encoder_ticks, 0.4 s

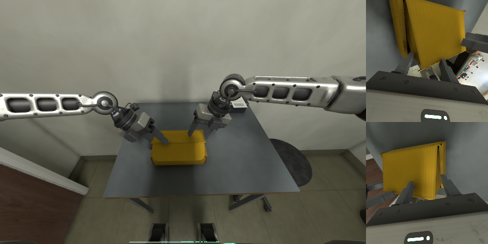R joints 86 39 -98 107 -83 64 -121, 398 -65 930, -8 35 -93, 8 -93 -36, 68. L joints 91 53 -111 115 -65 46 -143, 358 93 928, -13 -59 -79, -8 -79 61, 66. Torso joints 438. Base. Head 0 48. Camera 119 -1 1310, 67 0 -74, 0 -100 0
3024,2491,937,3261,1105,2779,672,68,3085,2653,782,3352,1309,2570,424,66,438,0,0,2048,2047,2593

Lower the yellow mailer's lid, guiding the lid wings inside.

3098,2260,842,3136,985,2950,885,68,3146,2700,743,3438,1214,2539,628,66,438,0,0,2048,2047,2593
